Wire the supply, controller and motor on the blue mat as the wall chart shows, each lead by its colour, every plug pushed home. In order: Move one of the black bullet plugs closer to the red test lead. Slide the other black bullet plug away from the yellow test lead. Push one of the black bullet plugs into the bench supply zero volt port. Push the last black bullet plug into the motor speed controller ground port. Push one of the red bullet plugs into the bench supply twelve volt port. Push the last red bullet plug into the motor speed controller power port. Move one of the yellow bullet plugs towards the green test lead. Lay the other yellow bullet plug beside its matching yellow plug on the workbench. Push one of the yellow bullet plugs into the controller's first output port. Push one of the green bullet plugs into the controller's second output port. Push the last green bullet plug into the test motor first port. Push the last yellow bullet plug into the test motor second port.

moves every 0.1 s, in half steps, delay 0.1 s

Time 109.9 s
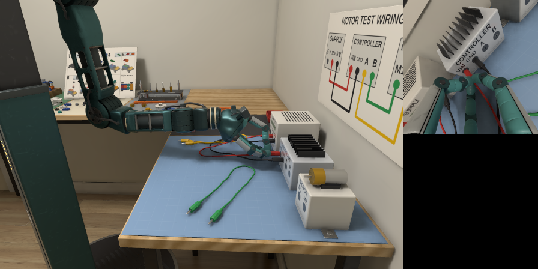C523 R541580404578559479438577485000t500497646i508505651m492505651e423558435

R521496500
Ri472484476m528484476
Rt500513492
R517498499
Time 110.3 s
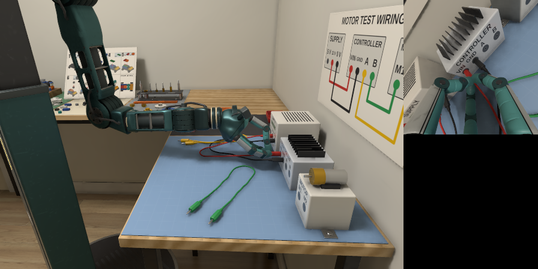C523 R541580404578559479438577485000t500498646i509505651m491505651e423558435

R513500501
R508502499
R504502501i472484477m527484477
R504502501
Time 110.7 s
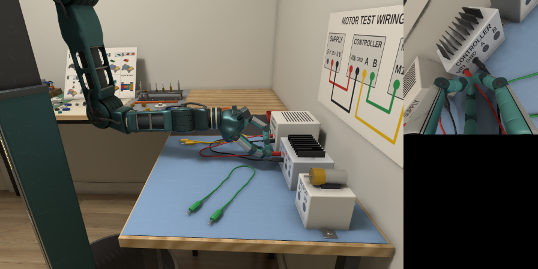C523 R541580404578559479438577485000t500497646i509505651m491505651e423558435

Ri473484477
R504502501m527484478
Rt500512492i473484478
Ri473485478m526485478
R502502501t500506496i480489485m520489485
R500504500t500494503i495497496m505497496
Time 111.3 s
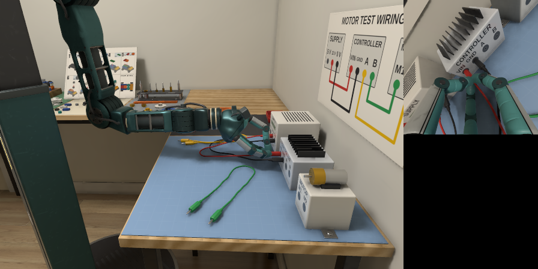C523 R541580404578559479438577485000t500497646i509505651m492505651e422558435

R499504502t500486506i506503501m494503501
R496500502t500486506i507504502m493504502
R487488502t500489504i508504502m492505502
R480476501500500497500t500496501i505503501m495503501
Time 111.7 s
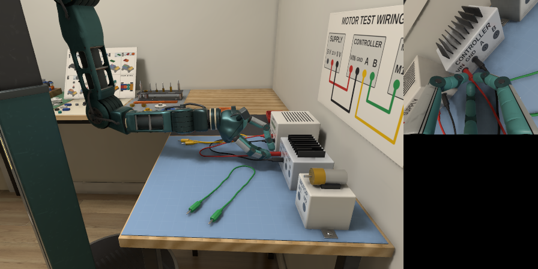C523 R539580404578559480438577485016t500483652i514508652m486508652e421559436

R480472501i501501500m499501500
R482474500500500500500
R469478502500500503500
R458484503
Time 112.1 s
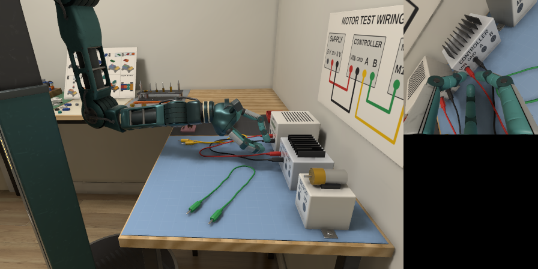C523 R534574405578559480438577485020t500482652i516509652m484509652e416559437

R468492504
hold
hold
hold
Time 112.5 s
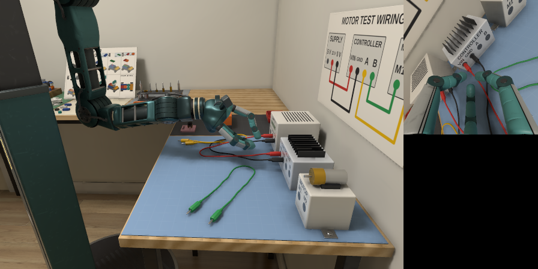C523 R530573405578559480438577485019t500482652i516509652m484509652e413559439

hold
R500498500
R500492500
R500484500e500484500
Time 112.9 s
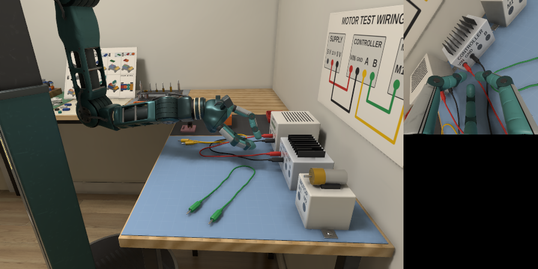C523 R530572405578559480438577485019t500482652i516509652m484509652e413559439

R500472500e500468500
R500462500e500460500
R500454500e500460500
R500450500e500460500
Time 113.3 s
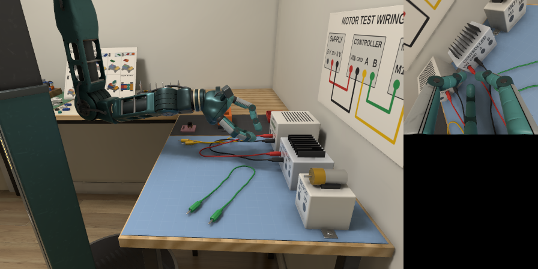C523 R530566405578559480438577485019t500482652i516509652m484509652e413553439

R500452500e500460500
R500456500e500460500
R500462500e500460500
R500462500e500460500
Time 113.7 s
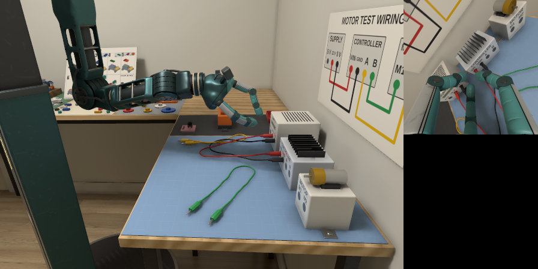C523 R530555405578559480438577485019t500482652i516509652m484509652e413544439

R500462500e500460500
R500460500e500460500
R500460500e500460500
R500462500e500460500
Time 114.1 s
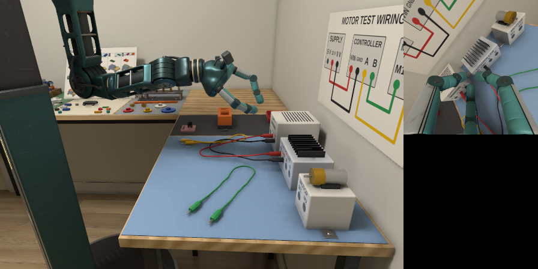C523 R530547405578559480438577485019t500482652i516509652m484509652e413535439

R500462500e500460500
R500458500e500460500
R500458500e500460500
R500460500e500460500
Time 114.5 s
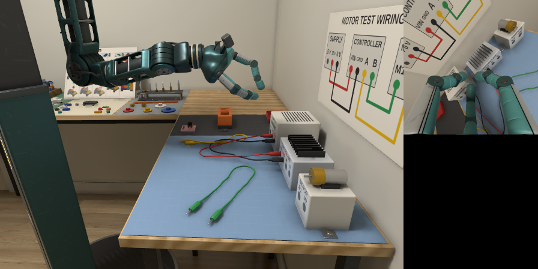C523 R530538405578559480438577485019t500482652i516509652m484509652e413527439

R500462500e500460500
R500460500e500460500
R500464500e500460500
R500474500e499460502
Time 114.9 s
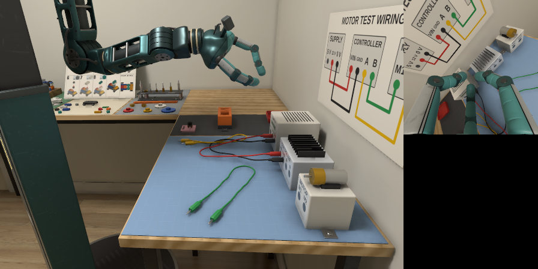C523 R530528405578559480438577485019t500482652i516509652m484509652e413516439

R499486502e499474502
hold
hold
hold
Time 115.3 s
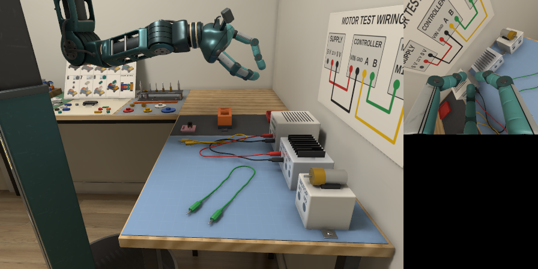C523 R530527405578559480438577485019t500482652i516509652m484509652e413512439

hold
R493512496508508499500t500497500i502501500m498501500
R485528493518516497500t500496500i503502500m497502500
R478540492528522495500
R472546489532528493500
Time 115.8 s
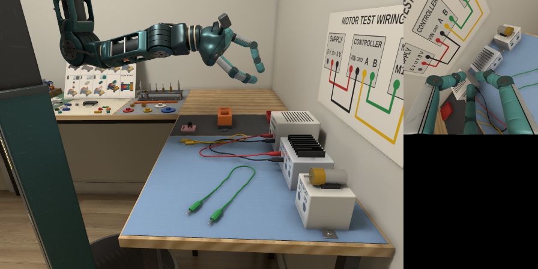C523 R528531404577560479439579497024t500479652i518510652m483510652e410512440

R469554489536534492500
R465558491539538492500
R462562489542542491500
R461566487546548490500
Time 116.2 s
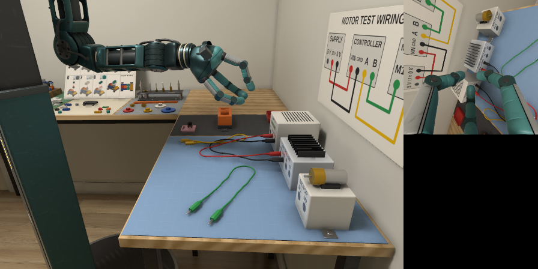C523 R521543402575561477448578535027t500478652i519511652m481511652e405512441

R464562490547550488500
R466558494547550488500
R467554498547550488500
R469550499547552485500
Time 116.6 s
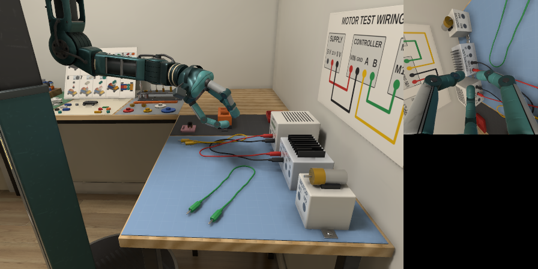C523 R513556400572564472475560576027t500478652i519511652m481511652e405512439

R470546504547552485500
R471544506546552487500
R470540511544552485500
R470536514543552484500
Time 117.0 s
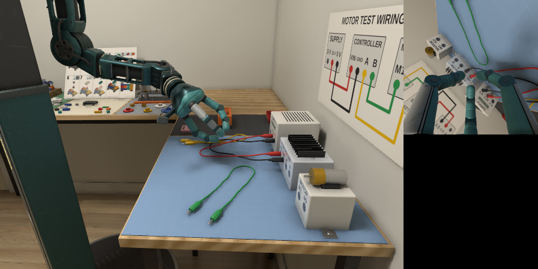C523 R507565401568566469510534593027t500478652i519511652m481511652e407512438

R470530516543552484500
R470526519543554484500
R470522522542554486500
R471518525540554484500
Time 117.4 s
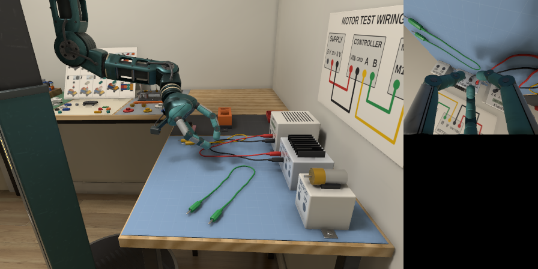C523 R499573405563569463554496584027t500478652i519511652m481511652e410512437

R472512526540556484500
R475510526539558486500
R475508526536558486500
R476504527536558486500
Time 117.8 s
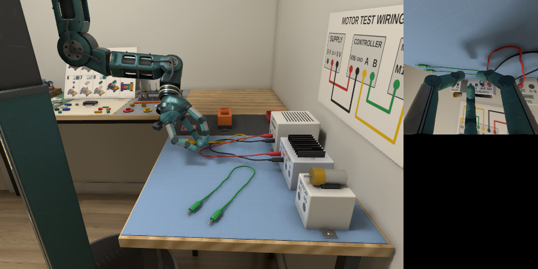C523 R493576410554573459581468549027t500478652i519511652m481511652e412512437

R479502527537558487500
R481500528536560489500
R482498530533560492500
R487498531535560493500
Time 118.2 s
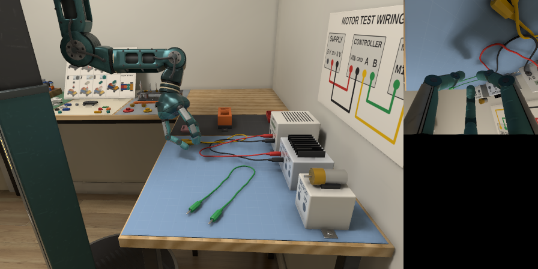C523 R488577416544579457588454505027t500478652i519511652m481511652e413512437

R488498529535562496500
R489498531535562499500
R492498530534562500500
R492498530536562502500
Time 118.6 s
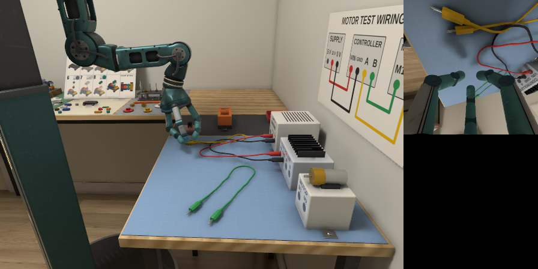C523 R484576424525590463574458448027t500478652i519511652m481511652e418513437

R495498530534560503500
R498498530533560505500
R496498529533560505500
R496498526530558505500
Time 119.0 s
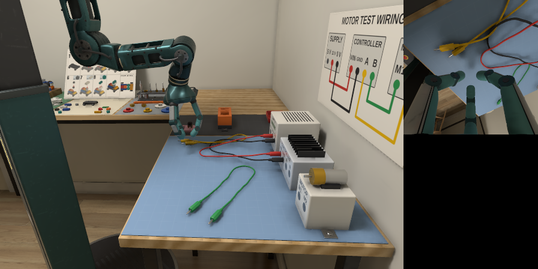C523 R483576431509597479542478412027t500478652i519511652m481511652e420512437

R496498523526548504500
R497498521521540503500
R498498517516530503500
R499498510511520502500
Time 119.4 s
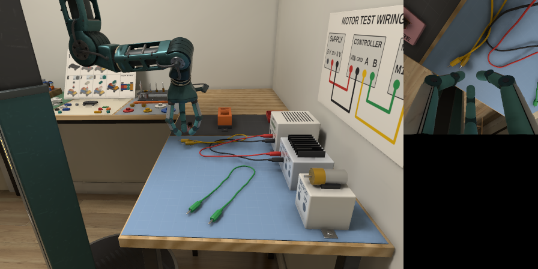C523 R482576436501600496509496400027t500478652i519511652m481511652e419512437

R499498504507510501500
hold
hold
hold
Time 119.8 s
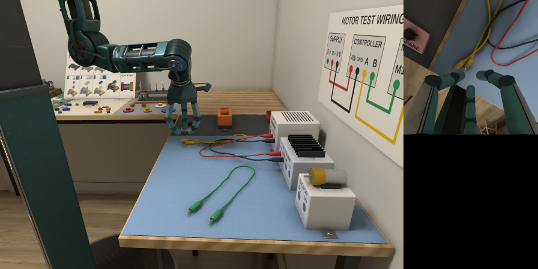C523 R482575437500600500502500400027t500478652i519511652m481511652e419512437

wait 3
R483520501500496500500
R467540501500492500500
R470548501500492500500
R484544500
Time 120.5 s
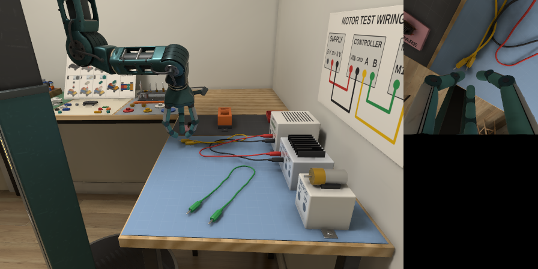C523 R479580437500600500505500400027t500478652i519511652m481511652e416513437

R494534500
R502522501
R512512505
R522504508
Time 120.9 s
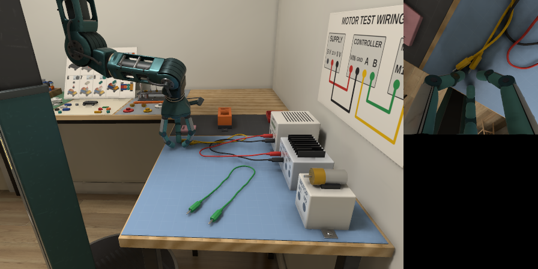C523 R477588437500600500507500400027t500478652i519511652m481511652e417513437

R525500511
R526500509
R524502505
R521502503
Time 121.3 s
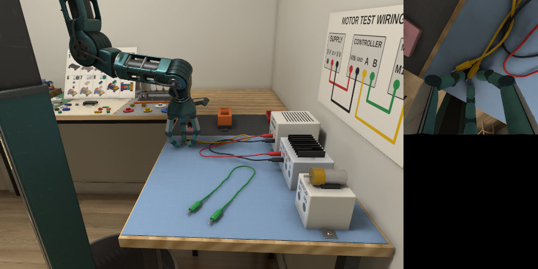C523 R481588439500600500507500400027t500478652i519511652m481511652e421512436

R516502500
R510502501
R510502501498500499500
hold
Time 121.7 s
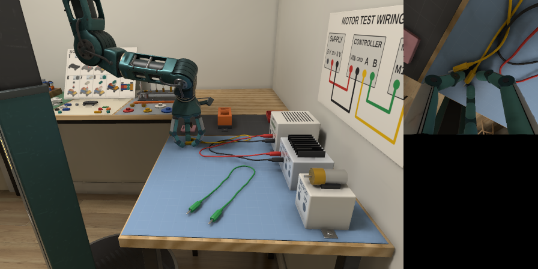C523 R485588440500600500507500400027t500478652i518511652m480511652e424512436

hold
R500502500t500502500i498499500m502499500
Rt500504500i496498500m504498500
hold
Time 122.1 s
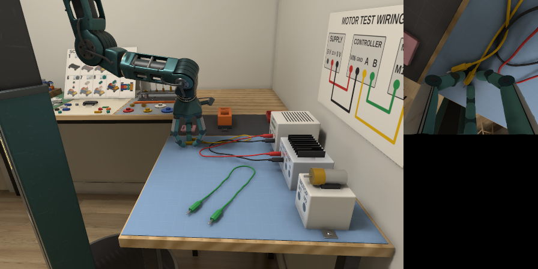C523 R485588440500600500507500400027t500479652i518511652m480511652e424512436

R500504500t500505500i496498500m504497500
Rt500504500i496498500m505497500
Rt500499500i496498500
Rt500499500i501500500m505497500
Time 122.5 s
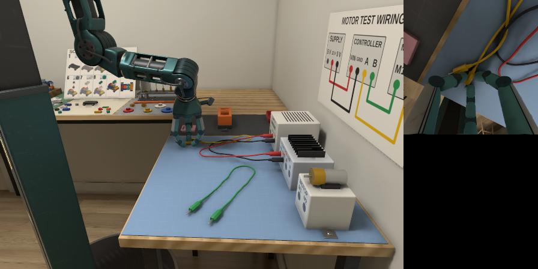C523 R485587439500600499507499400019t500484653i514508653m482510653e424512436

Rm506497500
Rm506496499
Rm507496499
Rm507496499
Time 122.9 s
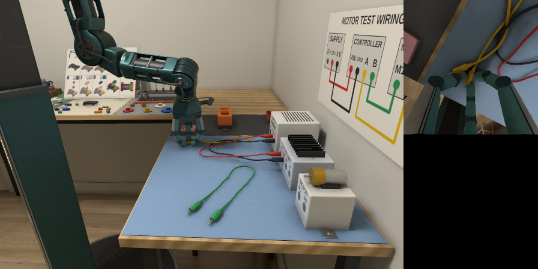C523 R484587439499600499507499400019t500482653i515509653m484510654e424512436

Rm507496499
Rm508495498
hold
Rm509495498
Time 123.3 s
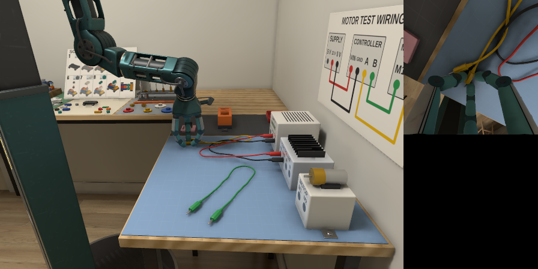C523 R484587439499600499507499400019t500482653i515509653m484509655e424512436

Rt500501500i499499500m504498498
Rt500504498i494497497m508495495
Rt500506498i493496497m510494495
Rm508495496
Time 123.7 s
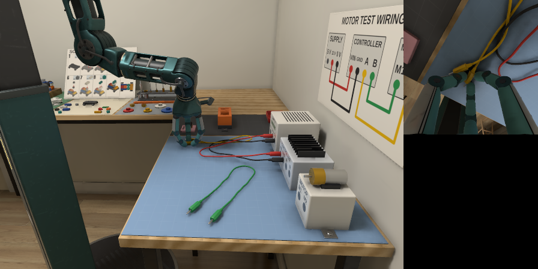C523 R485587439500600499507499400015t500483653i514508652m487507653e424512436

Ri497498498
Ri497498499
hold
hold
hold
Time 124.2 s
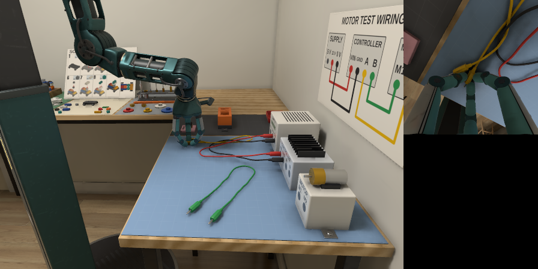C523 R485588440500600500507500400013t500483652i512507652m488507653e424512436

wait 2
R498496499500496494500i498498498m506495497
R495486496501490490500i498498498m506495497
R487478491499480483500i500499499m503497498
R479474487497468476500t500504498i501500501m501498500
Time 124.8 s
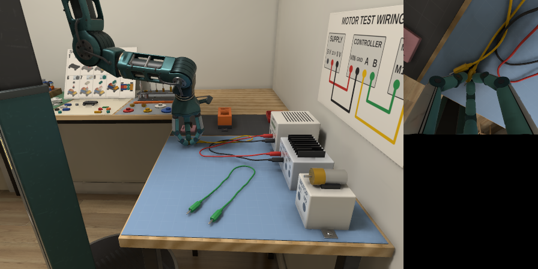C523 R485586439504600500510499401009t500484652i511506650m491505652e422512436

R478474483492460472500i502500501m501498500
R477478480488454471500i501499501m501498500
R480486480484452473500t500502499i498499499m504498498
R486494480481452476500
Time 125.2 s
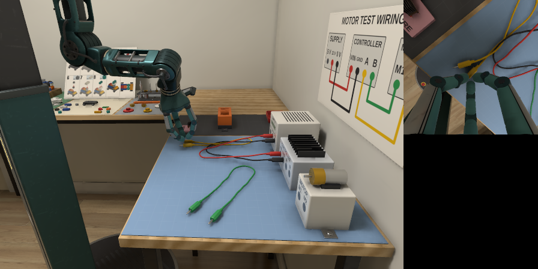C523 R480580435527596499541487410007t500487651i512507651m492505652e409512440

R489500480476452476500t500498502i500500501m500500501
R491502477473454476500t500501502i499499502m501499502
R493502475471452485500
R494500474467452495500t500504500i496498500m503498500
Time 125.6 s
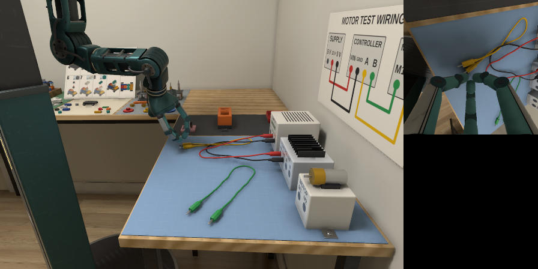C523 R478580431543590495563467430006t500486652i511506652m493504652e403511442

R496500470466452502500t500505500i495497500
R500500476475464505500t500505500i495497500
R502500489487484502500t500505500i495497500
Rt500503499i496498498m504498498
